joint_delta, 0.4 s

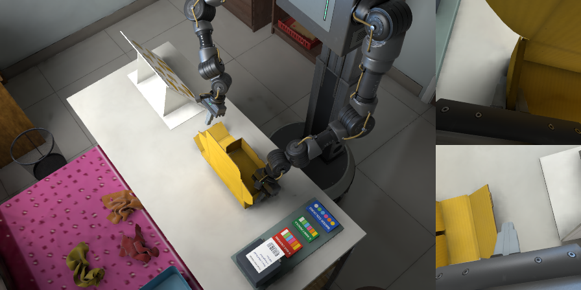R joints 51 23 -103 84 -32 -50 128, 495 -154 54, 42 1 -91, 1 -100 -1, 0. L joints 7 10 -16 74 -4 -51 22, 534 253 21, 48 1 -88, 1 -100 0, 9. Torso joints 937. Base. Camera 962 821 1522, -25 -48 -84, -83 55 -7

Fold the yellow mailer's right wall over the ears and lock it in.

R482459475426549526476501 L499502492481511533496491 T499 B500500500
